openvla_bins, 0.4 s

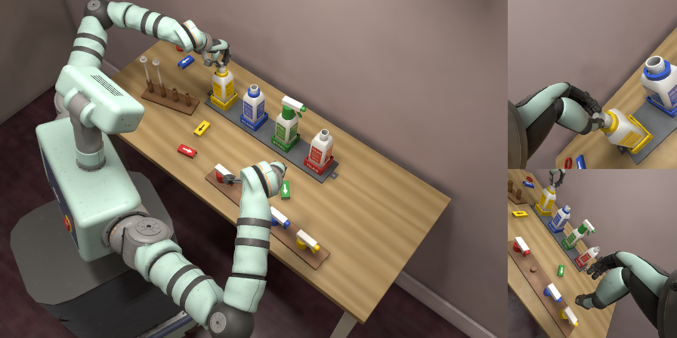R 46 42 1238, -1 52 85, 49 -74 46, 40, tips 12 13 105, 20 65 106, 6 66 105. L -102 -337 1591, 4 51 86, -70 63 -34, 11, tips 12 -27 104, 20 -47 105, 4 -53 105. Base. Camera 1385, 0 -52 -85

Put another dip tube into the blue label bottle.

128 128 128 128 128 128 128 128 128 128 128 128 128 128 128 128 104 114 110 128 138 144 76 129 129 128 128 124 128 129 128 128 128 128 128
